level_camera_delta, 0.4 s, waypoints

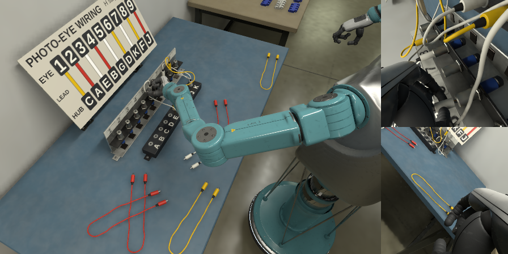R 659 717 979, 0 100 0, -97 0 25, 14, tips 17 26 106, 17 67 108, 6 44 74. L -180 787 783, -89 42 17, -19 0 -98, 0, tips 14 -36 105, 19 -57 108, 6 -45 62. Base. Camera 909, 0 80 60, 100 0 0

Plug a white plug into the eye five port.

R498501501500501500499t500500500i500499500m500500499 L500506499498500499500t506480488i504520486m500499499 B501500500
